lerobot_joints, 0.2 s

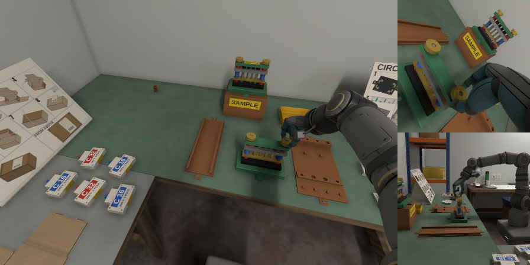R joints -27 -6 -32 107 17 47 -35, 467 11 933, -2 0 -100, 93 36 -2, 12, tips 12 22 104, 12 57 105, 5 36 56. Torso joints 369. Base. Camera 20 178 1346, 71 17 -69, 23 -97 0
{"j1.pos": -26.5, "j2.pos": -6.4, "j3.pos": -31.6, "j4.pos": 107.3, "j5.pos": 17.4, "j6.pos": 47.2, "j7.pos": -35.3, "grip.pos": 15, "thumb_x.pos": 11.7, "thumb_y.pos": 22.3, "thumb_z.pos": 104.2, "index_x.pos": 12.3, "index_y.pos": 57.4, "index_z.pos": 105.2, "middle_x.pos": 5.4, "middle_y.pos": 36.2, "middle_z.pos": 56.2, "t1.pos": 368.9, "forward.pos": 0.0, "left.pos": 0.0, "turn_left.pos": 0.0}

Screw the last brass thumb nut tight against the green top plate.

{"j1.pos": -19.5, "j2.pos": -9.9, "j3.pos": -15.2, "j4.pos": 111.6, "j5.pos": -14.9, "j6.pos": 42.5, "j7.pos": 20.7, "grip.pos": 0, "thumb_x.pos": 13.8, "thumb_y.pos": 35.6, "thumb_z.pos": 101.0, "index_x.pos": 14.4, "index_y.pos": 42.3, "index_z.pos": 101.0, "middle_x.pos": 5.3, "middle_y.pos": 36.2, "middle_z.pos": 54.6, "t1.pos": 368.8, "forward.pos": -0.1, "left.pos": -0.1, "turn_left.pos": 0.0}
